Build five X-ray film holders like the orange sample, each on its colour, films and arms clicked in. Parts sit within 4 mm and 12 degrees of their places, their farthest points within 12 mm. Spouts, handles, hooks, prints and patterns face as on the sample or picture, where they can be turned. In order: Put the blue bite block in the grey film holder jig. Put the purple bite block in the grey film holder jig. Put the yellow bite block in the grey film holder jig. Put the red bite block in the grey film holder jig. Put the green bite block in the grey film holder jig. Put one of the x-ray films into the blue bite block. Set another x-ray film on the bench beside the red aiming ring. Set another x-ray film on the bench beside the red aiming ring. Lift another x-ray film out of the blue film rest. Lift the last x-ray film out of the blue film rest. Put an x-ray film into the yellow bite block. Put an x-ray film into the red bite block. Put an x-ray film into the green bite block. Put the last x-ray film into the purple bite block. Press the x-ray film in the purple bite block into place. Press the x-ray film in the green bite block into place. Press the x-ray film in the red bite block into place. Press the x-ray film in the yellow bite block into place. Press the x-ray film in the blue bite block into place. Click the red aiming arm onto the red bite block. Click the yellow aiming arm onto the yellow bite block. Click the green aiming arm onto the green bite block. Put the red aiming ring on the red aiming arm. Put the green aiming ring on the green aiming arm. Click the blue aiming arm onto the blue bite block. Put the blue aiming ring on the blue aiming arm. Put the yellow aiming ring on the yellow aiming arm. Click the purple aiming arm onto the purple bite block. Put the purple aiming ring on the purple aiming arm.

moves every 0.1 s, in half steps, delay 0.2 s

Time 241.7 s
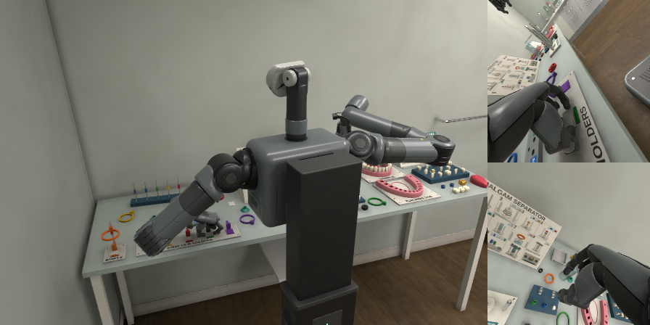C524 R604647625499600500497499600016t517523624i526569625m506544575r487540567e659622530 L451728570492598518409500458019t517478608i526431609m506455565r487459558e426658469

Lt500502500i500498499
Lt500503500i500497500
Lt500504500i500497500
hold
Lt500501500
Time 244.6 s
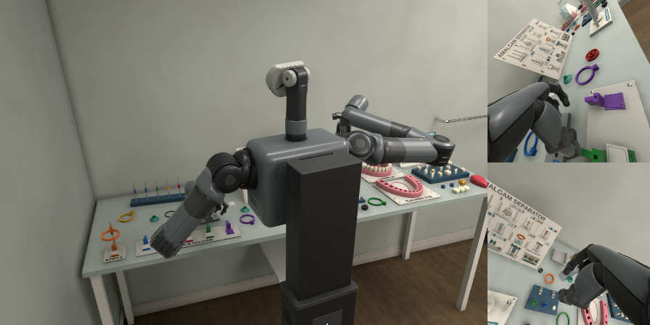C524 R604647625499600500497499600016t517523624i526569625m506544575r487540567e659622530 L458719592490599509442502419028t517484608i527423609m506457575r487460566e435671482

L527504590498442494500
L527504590500442494500
L529504590502442493500
L528504588501442496500e553492587
L526510580501448496500e526476586
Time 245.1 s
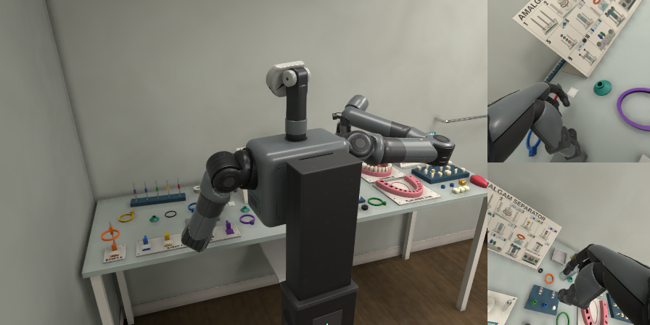C524 R604647625499600501497499600016t517523624i526569625m506544575r487540567e659622530 L465719617494600503492502400028t517484608i527423609m506457575r487460566e454681504

L521514571501454496500e515468577
L514516550501466498500e513474556
L508514529502480499500e509482535
L504510515502488499500e503488520
L505506511501492498500e498490515
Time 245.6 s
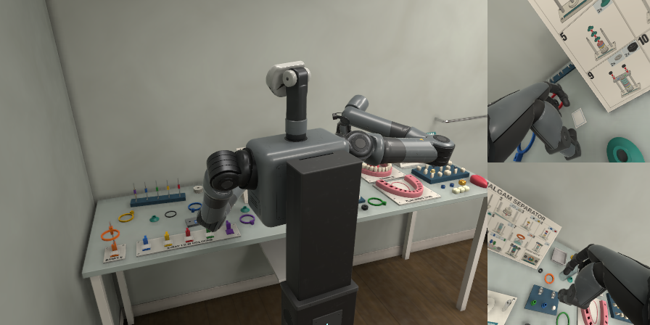C524 R604647625499600500497499600016t517523624i526569625m506544575r487540567e659622530 L472722637497600502536503407028t517484608i527423609m506457575r487460566e463675525

L502504506e494492510
L499502504500498500500e491494506
Le493496504
hold
hold
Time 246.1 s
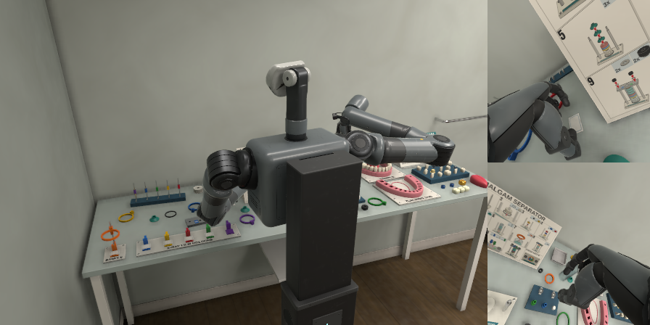C524 R604647625499600500497499600016t517523624i526569625m506544575r487540567e659622530 L473724640498600502543503410028t517484608i527423609m506457575r487460566e463673529

hold
hold
L500512500
L500524500e494496502
L500530500e486492504
L498528501501500502500e483490507
